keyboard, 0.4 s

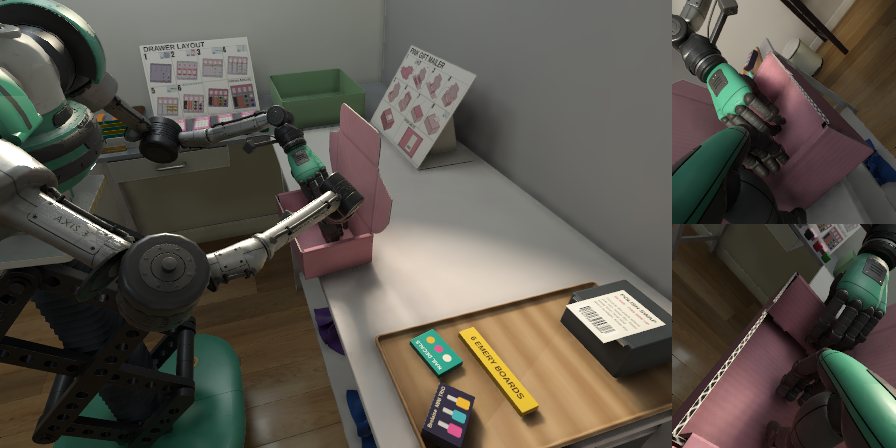R -24 548 683, 14 99 6, -33 -1 94, 28, tips 15 26 124, 21 67 124, 4 71 126, -13 71 121, -27 74 109. L -70 525 823, 29 96 3, -31 7 95, 50, tips 15 -15 124, 21 -80 126, 4 -79 125, -12 -80 122, -27 -82 109. Base. Camera 1346, -2 59 81, 100 3 0

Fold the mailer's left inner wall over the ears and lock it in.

R> z4 L> d4 f11 w4 e1 x8 thumb 0 -5 0 index 0 -1 -1 middle 0 5 0 ring 0 6 0 little 0 6 0
